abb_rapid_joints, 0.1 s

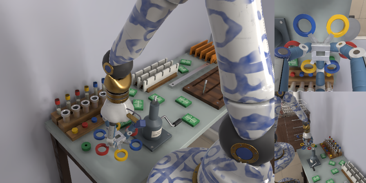R joints -16 17 -5 134 3 29 -51, 378 60 110, 0 0 -100, 52 86 0, 33, tips 0 -25 146, 22 14 146, -18 11 145. Torso joints 533. Base. Camera -12 408 653, 55 -60 -58, -71 -70 5
MoveAbsJ [-15.5,16.8,-5.2,133.9,2.7,29.2,-50.7], vmax, fine, tool0;
g_MoveTo 32.8;
Set_thumb [0.0,-25.3,146.3];
Set_index [22.3,14.5,146.1];
Set_middle [-18.4,10.8,145.1];
Set_torso [533.0];
Set_base [0.0,0.0,0.0];

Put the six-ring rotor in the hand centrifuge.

MoveAbsJ [-14.1,8.9,-6.2,132.2,1.2,38.7,-52.0], vmax, fine, tool0;
g_MoveTo 17.4;
Set_thumb [0.0,1.7,132.3];
Set_index [-8.8,-7.2,125.1];
Set_middle [9.8,-5.1,126.3];
Set_base [0.1,0.0,0.0];
